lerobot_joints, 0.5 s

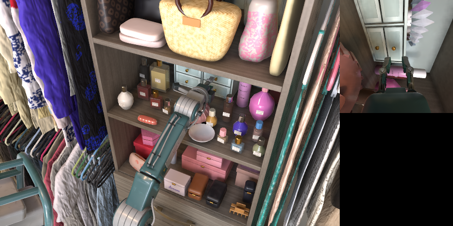R joints 4 21 46 5 32 85, 696 -31 1477, 99 -1 -16, 16 0 99, 24. Base. Camera -197 -336 2154, 67 35 -66, 45 -89 -2
{"j1.pos": 3.5, "j2.pos": 20.7, "j3.pos": 46.2, "j4.pos": 5.2, "j5.pos": 32.5, "j6.pos": 85.3, "grip.pos": 34, "forward.pos": 0.0, "left.pos": 0.0, "turn_left.pos": 0.0}

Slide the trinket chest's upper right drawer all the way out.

{"j1.pos": 2.9, "j2.pos": 34.3, "j3.pos": 24.3, "j4.pos": 3.3, "j5.pos": 42.7, "j6.pos": 87.5, "grip.pos": 34, "forward.pos": 0.1, "left.pos": -0.1, "turn_left.pos": 0.0}
